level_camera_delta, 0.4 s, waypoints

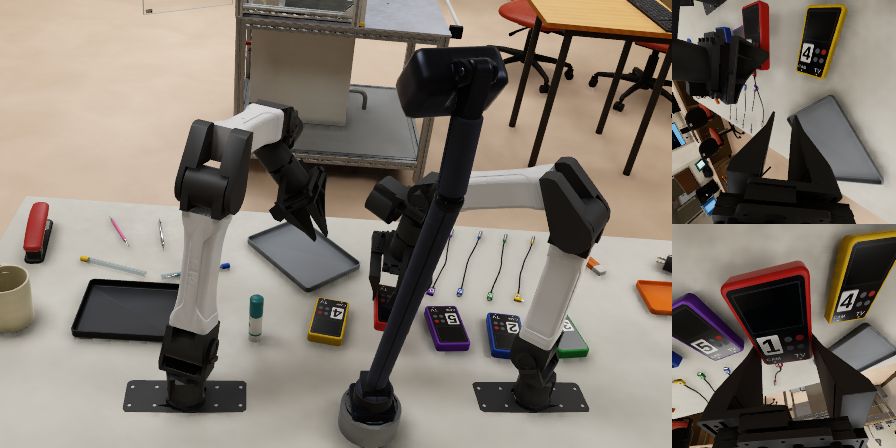R 197 900 1092, -8 96 28, -99 -10 3, 65. L 48 814 1162, 62 78 -6, -76 62 20, 24. Camera 967, 6 56 83, 99 -10 0

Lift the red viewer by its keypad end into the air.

R504471498508498527495 L564489499499508481500
